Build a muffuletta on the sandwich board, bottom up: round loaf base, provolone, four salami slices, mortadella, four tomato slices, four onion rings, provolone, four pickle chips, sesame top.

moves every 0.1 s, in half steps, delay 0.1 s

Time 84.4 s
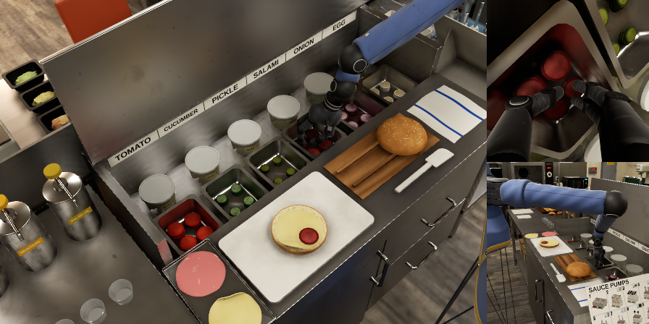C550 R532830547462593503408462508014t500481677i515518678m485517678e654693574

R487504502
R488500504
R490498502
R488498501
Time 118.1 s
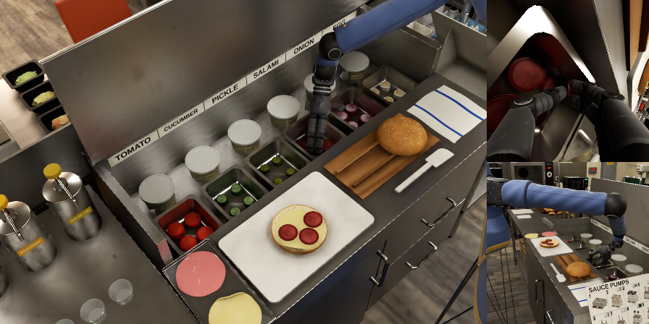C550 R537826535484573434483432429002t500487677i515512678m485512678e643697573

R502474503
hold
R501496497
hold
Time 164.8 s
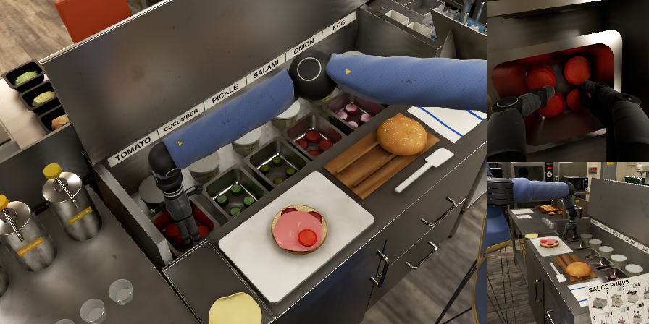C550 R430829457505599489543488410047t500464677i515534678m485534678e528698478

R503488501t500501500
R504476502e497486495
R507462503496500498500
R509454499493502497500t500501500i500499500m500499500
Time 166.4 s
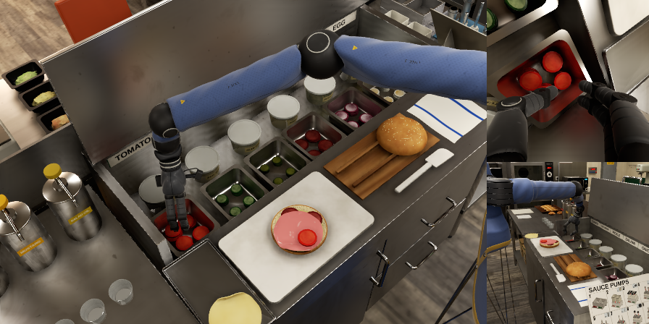C550 R430810455502591459505459409035t500471676i515528678m485528678e535696495

R501480494487516502500t500502500m500499500
R501486494491512501500t500501500
R501492497496506501500
R501496494
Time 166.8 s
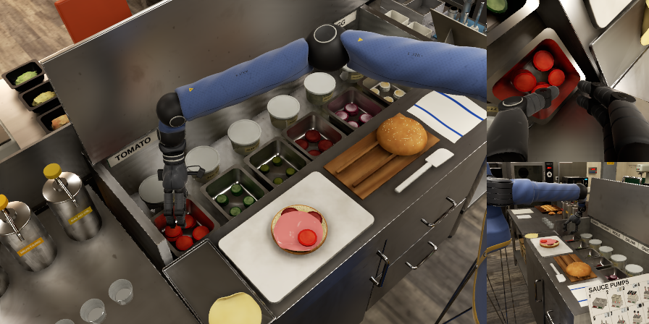C550 R429806454497587451494451413032t500473676i515526678m485527678e540699504

Rt500499500
hold
hold
hold
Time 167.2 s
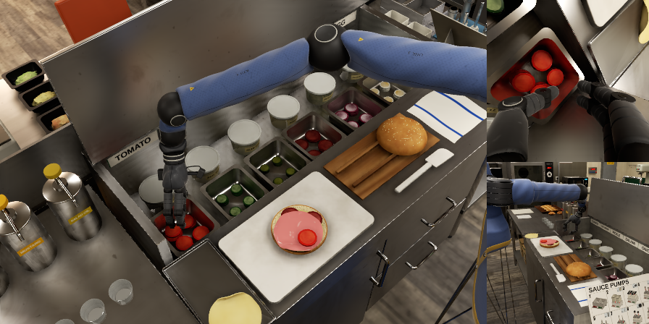C550 R429806454496587450493450414032t500472677i515526678m485527678e540699505

R504510495506500498500
R505526494513500498500
R506540491519500499500
R506546491523500498500i500501500m500501500
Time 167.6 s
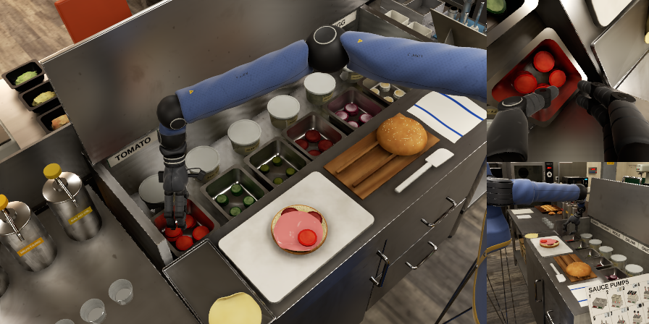C550 R429809454497589454493454411032t500472677i515526678m485527678e539699503

R507550493526502499500
R506550491525500497500
R505546494516500499500
R502538496
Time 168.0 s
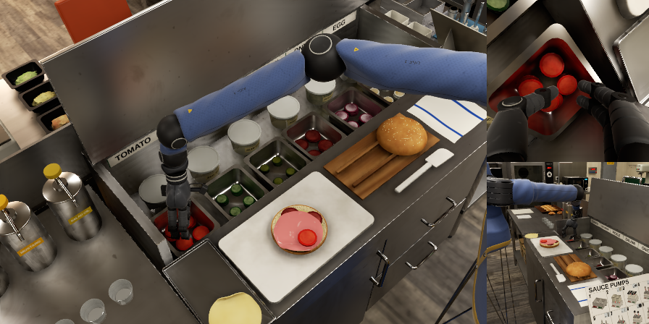C550 R431821453498595470493470405033t500472677i515527678m485527678e536701496

R503534501
R502530496
R501518494493500500500t500502500i500498500m500499500
R502506492487500502500t500503500i500497500m500497500
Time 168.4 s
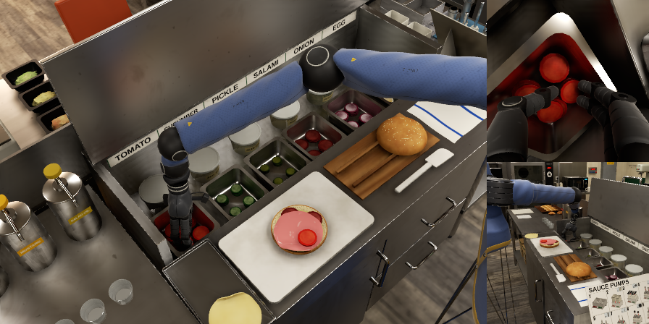C550 R430829453498596472492472404033t500472677i515527678m485527678e535706493

R501500494485500503500t500502500i500498500m500499500
R502498496484500501500t500502500i500498500m500498500
R501498494482500503500m500498500
R500498493484500501500t500502500i500498500
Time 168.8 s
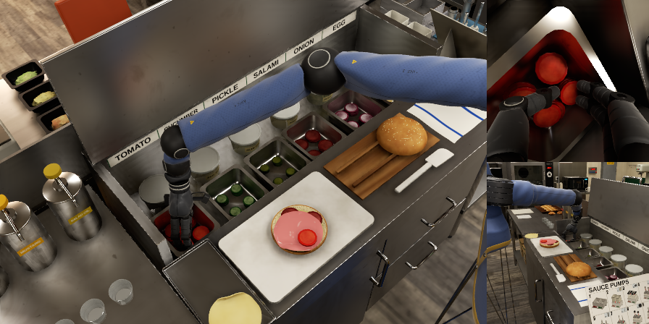C550 R430830452497593462493462408029t500474676i515525678m485526678e537710495

R502496496496500501500t500505500i500495500m500495500
R502490496510500500500i500495500
R502490492t500505500i500495500m500495500
R500494486502500499500t500501500i500499500m500500501
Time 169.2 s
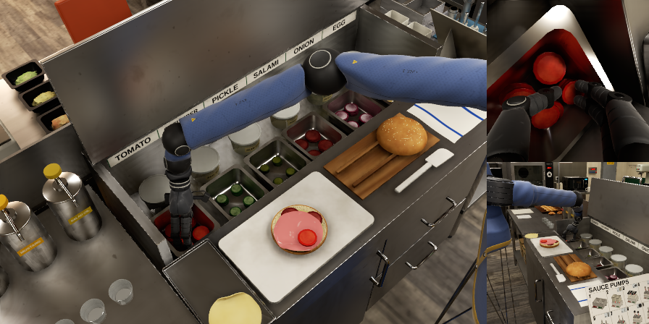C550 R430830451497591459493459409020t500478676i515521678m485521678e537711496

R500496490486500500500t500502500i500499500m500499500
R503494493471500503500t500501499e508526509
R504494499463500503500t500503499i500498499m500498499
R502490499463500503500
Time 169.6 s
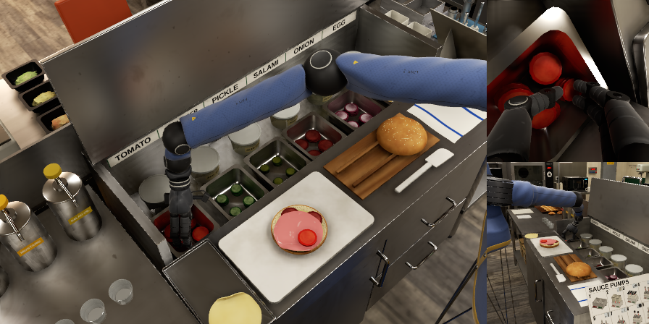C550 R430829449496587451493451413017t500480677i515519678m485520678e539712498

R502488496465502505500i500499500
R504486495465500505500
R502484496466500504500
R503484493471500503500
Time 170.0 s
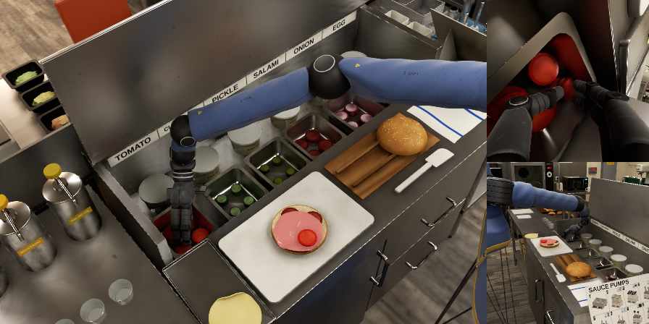C550 R430826449495571430495430429014t500482676i515517678m485518678e541720500

R502484492475500503500
R502484489478500503500
R501484484482500503500i500499500
R503486483486502500500
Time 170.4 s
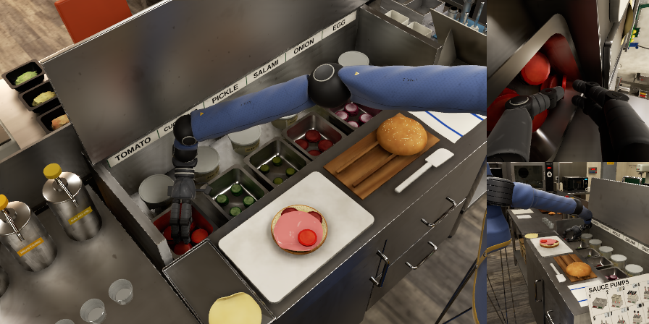C550 R430823448494556417496417444013t500482676i515517678m485518678e541725497

R502488482490502500500
R503492483493500500500m500499500
R502494482
R503498483t500499500m500501500
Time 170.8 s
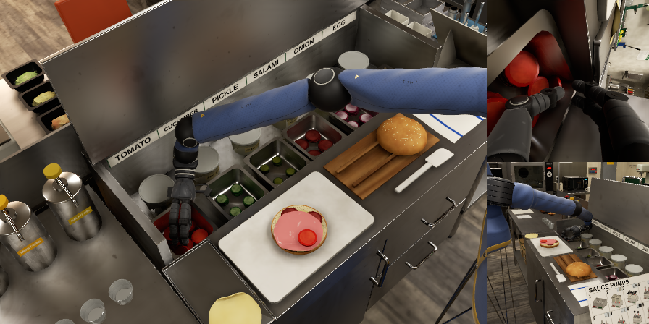C550 R429820445493549413496413451012t500483676i515517678m485518677e541727496

R503500491506500501500t500500501i500499500m500500501
R504504495512500499500t500501500m500500501
Rt500501500m500499500
Rt500499501i500501501
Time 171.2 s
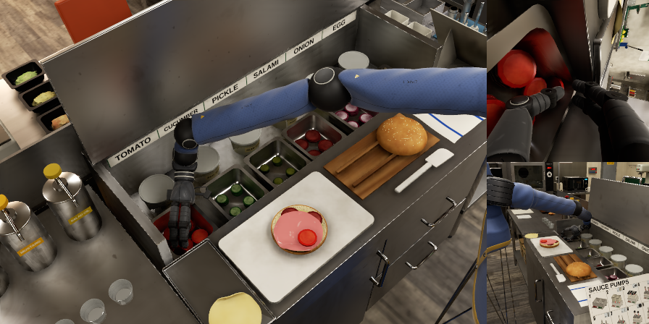C550 R429821443493552415496414448012t500482676i515516678m485518678e542726497

R503498498t500499501m500499500
Ri500501500
hold
hold
R504496495
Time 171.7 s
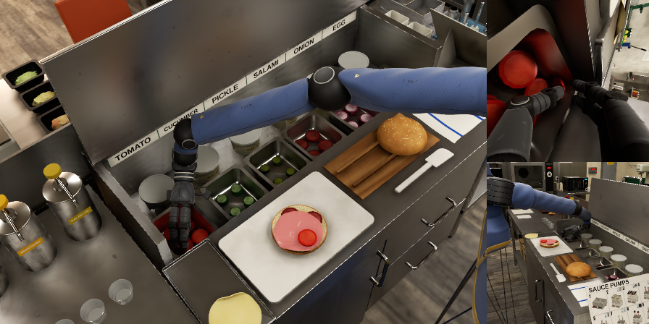C550 R429821443494553415496415448013t500482677i515517678m485517678e541726496

R505496494
hold
hold
hold
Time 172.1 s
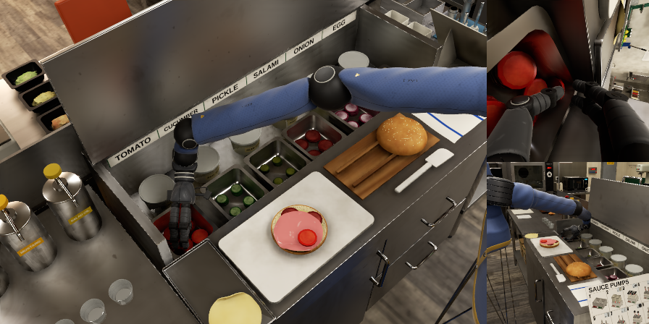C550 R430821443494553415496415448013t500482677i515517678m485517678e542726497

R504508495516500499500
R503518493532500497500t500501500m500499500
R502520492539500497500t500503499i500498499m500498499
R504524492538500495500
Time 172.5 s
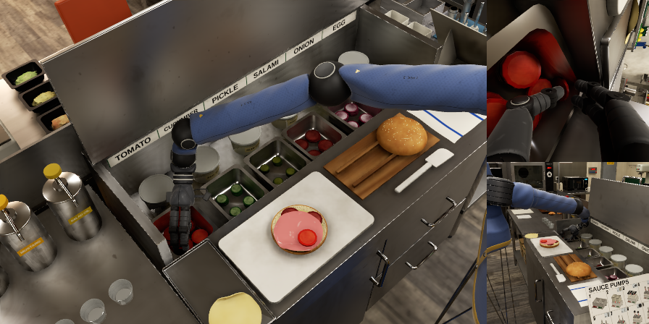C550 R429823443494564424495423436015t500482677i515523679m485517678e542723498

R503524491525500497500
Ri500486498
R499522491507502500500
hold
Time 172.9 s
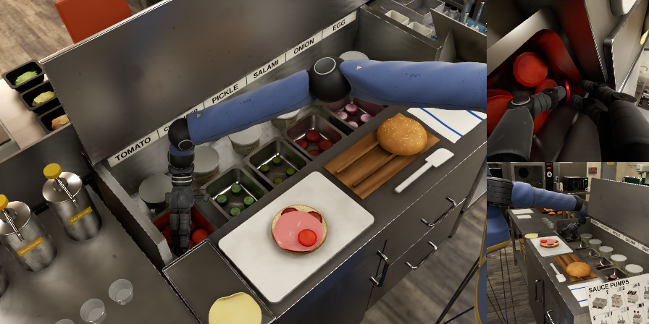C550 R430824443495573431494431428017t500484676i515532680m485516677e540719497

hold
hold
hold
hold
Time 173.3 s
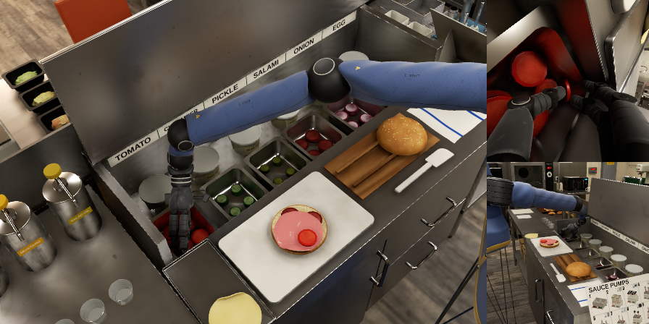C550 R430825443496573431494431428018t500484676i515534681m485516677e540719497

hold
hold
hold
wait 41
R501516494
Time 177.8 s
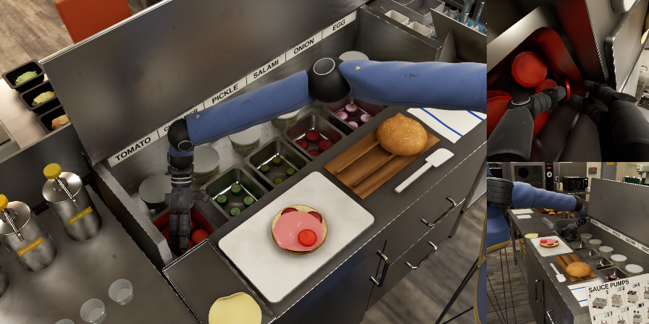C550 R430825443495573431494431428018t500484676i515534681m485516677e540719497

R502516499
R502506503
R503490505
R505484504
